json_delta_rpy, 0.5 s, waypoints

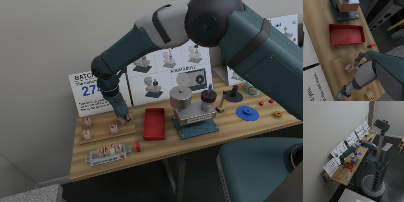R 357 548 73, 45 40 -80, -59 -54 -60, 53, tips 19 -13 123, 23 70 99, 5 40 64. Camera -148 335 576, 75 10 -66, 6 -100 -7

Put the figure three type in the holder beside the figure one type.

{"arm": {"position": {"x": -0.2, "y": 0.7, "z": -35.4}, "rotation": {"roll": 0.4, "pitch": -0.2, "yaw": 0.0}, "thumb": {"thumb_x": -3.1, "thumb_y": 0.4, "thumb_z": 0.5}, "index": {"index_x": 0.0, "index_y": -0.1, "index_z": -0.1}, "middle": {"middle_x": 0.0, "middle_y": 0.0, "middle_z": -0.1}}}
